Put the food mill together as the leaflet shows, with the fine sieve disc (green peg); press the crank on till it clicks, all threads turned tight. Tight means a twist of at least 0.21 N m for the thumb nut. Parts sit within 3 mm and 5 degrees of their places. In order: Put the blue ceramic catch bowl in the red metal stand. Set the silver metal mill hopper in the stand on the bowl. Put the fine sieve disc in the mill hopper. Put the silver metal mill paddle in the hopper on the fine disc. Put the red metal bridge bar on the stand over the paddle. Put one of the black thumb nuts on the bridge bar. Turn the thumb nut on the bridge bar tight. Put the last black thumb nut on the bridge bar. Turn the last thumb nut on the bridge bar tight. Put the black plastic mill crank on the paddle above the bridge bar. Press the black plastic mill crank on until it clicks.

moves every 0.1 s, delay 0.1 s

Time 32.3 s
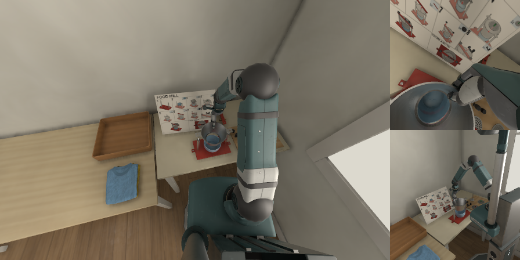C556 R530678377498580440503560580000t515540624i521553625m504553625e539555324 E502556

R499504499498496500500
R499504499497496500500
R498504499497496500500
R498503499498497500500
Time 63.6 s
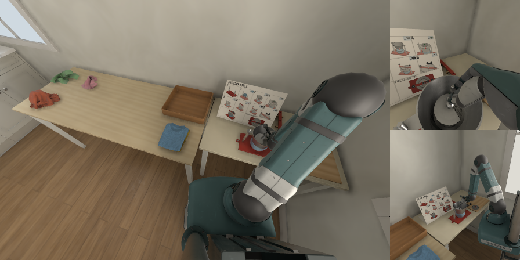C556 R614677362487583554597499524001t515534624i516555626m506545563e578549305 E502556

R500506500
hold
hold
hold
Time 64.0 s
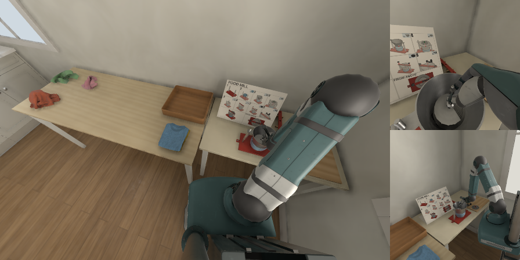C556 R614679362487583554597499524001t515534624i516555626m506545563e579552307 E502556

R500500500t503511496i502489496
Rt501504499i501496499
Rt500499500i500501500
Rt500497500i500503500
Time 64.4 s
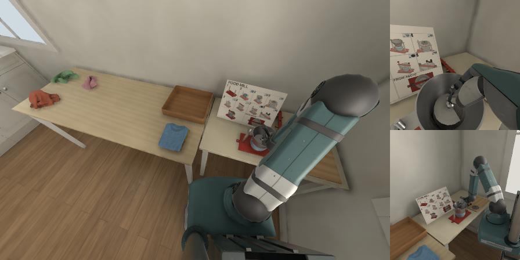C556 R614679362487583554597499524002t515533624i516556626m506545563e579552307 E502556

Rt500495500i499505500
Rt500493500i499509499m500499505
Rt500497500m500499504
Rt500501500i499504500m500499507
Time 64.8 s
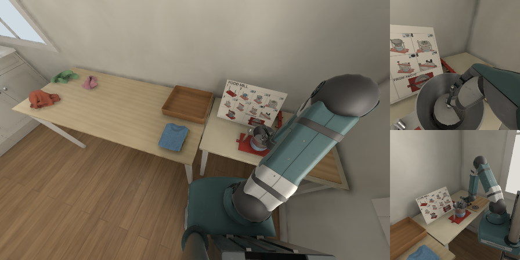C556 R614679362487583554597499524011t515527624i516562625m506544565e579552307 E502556

Rt500502500
Rm500501504
Ri500499500m500501503
Rm500500502
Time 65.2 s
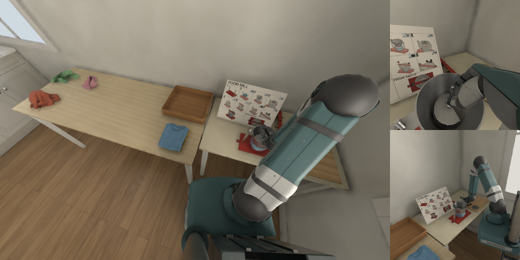C556 R614679362487583554597499524011t515529624i515565626m506544571e579552307 E502556

Rm500500502
R500498500m500500502
R500486500
R501475501
R506473504
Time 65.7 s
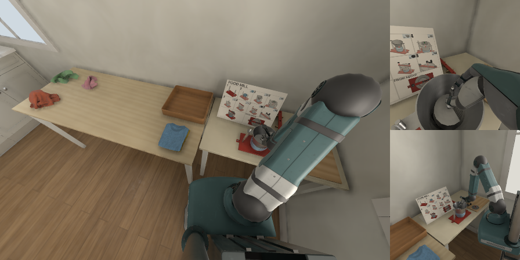C556 R613676362487583554597499524011t515529624i515565626m507544574e578550305 E502556

R514479509500501500500t500494500i500505500
R529491519501503500500t500489500i500511500
R541503528501503500500
R547512532501503500500
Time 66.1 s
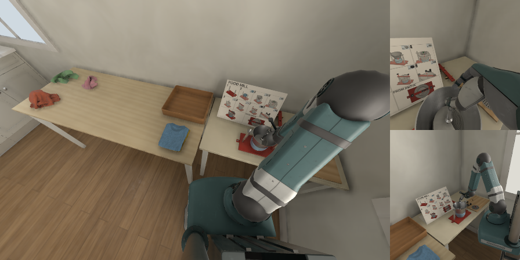C556 R620668366489583555598499522018t515524624i515570626m507544574e576546302 E502556

R548517532500503500500
R548520532500503500500
R547523532499502501500
R546526531499502502500
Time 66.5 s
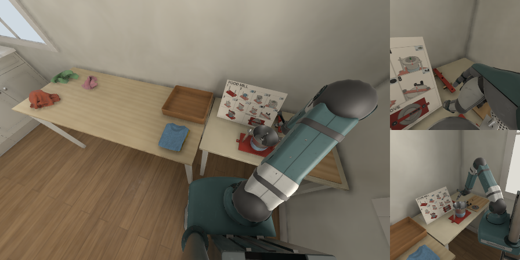C556 R640674381490583555598500518027t515518624i515576626m507544574e586558310 E502556

R545529530499503502500
R543533528501504501500
R542537526504504500500
R539539525506505499500
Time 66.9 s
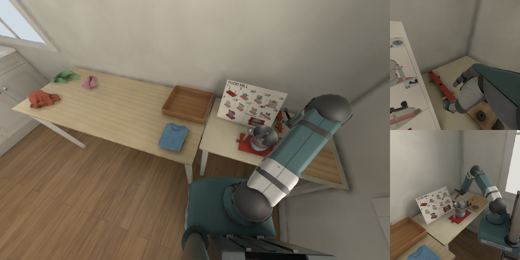C556 R659687394490583555599503514027t515518624i515576626m507544574e597576319 E502556

R535540525508505499500
R525535523507504498500
R514527519505502498500
R506515510
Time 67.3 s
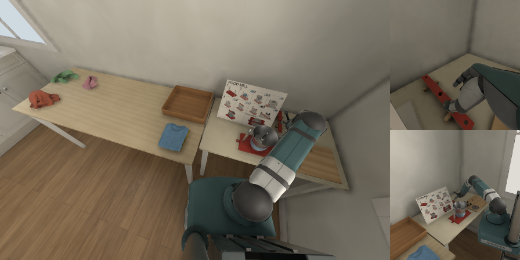C556 R673702406494578562600501508027t515518624i515576626m507544574e603601324 E502556

hold
R501500500501500499500
hold
R500500500500500500500
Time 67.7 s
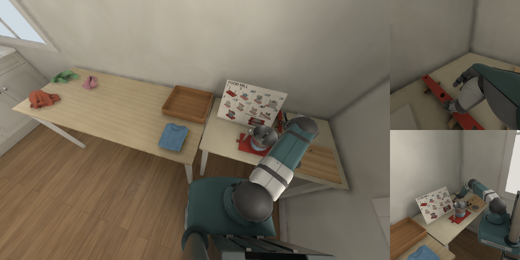C556 R675706409495577564600500508027t515518624i515576626m507544574e604607325 E502556

hold
R500501500
R500506506
R500511511500499500500
R499513512
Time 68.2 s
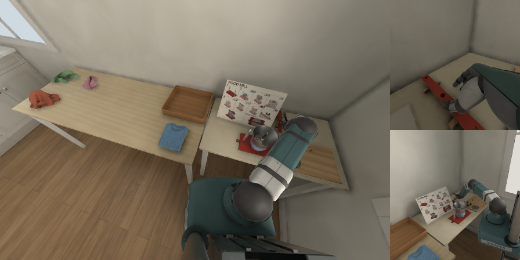C556 R675707410495576564600500508027t515518624i515576626m507544574e604609325 E502556

R499511511500499500500
R499509509500499500500
R499507508
R500504505
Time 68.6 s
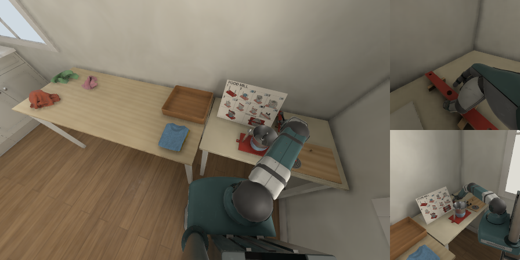C556 R675712414493577564600500510027t515518624i515576626m507544574e603617326 E502556

hold
hold
Rt500507500i500493500
R500501500t500513500i500487500
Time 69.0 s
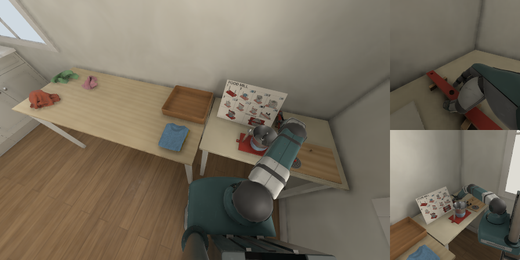C556 R675713416493577564599500510027t515518624i515576626m507544574e602620327 E502556

Rt500512500i500487500
Rt500501499i500498499
Rt500503498i501496498m500500499
Rt501507497i502492497m500500497
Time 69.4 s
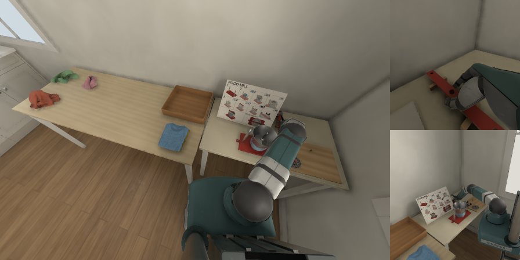C556 R675713416493577564599500510016t515525625i515568626m507544574e602620327 E502556

Rt501509498
Rt500509498i501491498m500500497
Rm500500497
Rt501508499m500500497
